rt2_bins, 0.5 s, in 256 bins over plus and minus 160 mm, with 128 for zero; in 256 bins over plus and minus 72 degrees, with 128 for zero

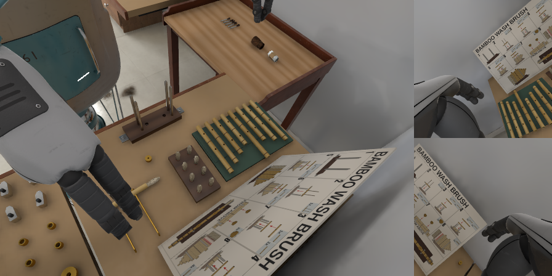R 548 -104 350, 0 0 -100, 100 0 0, 96, tips 15 -12 123, 24 105 124, 6 106 125. L 401 346 325, 0 0 -100, -100 0 0, 96, tips 15 12 123, 23 -106 124, 6 -106 125. Base. Camera 687 -107 586, -31 45 -84, 73 67 9

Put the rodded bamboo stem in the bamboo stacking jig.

0 128 128 128 128 128 128 0 128 128 128 128 128 128 128 128 128 128 128 128 128 128 128 0 128 128 128 128 128 128 128 128 128 153 219 114
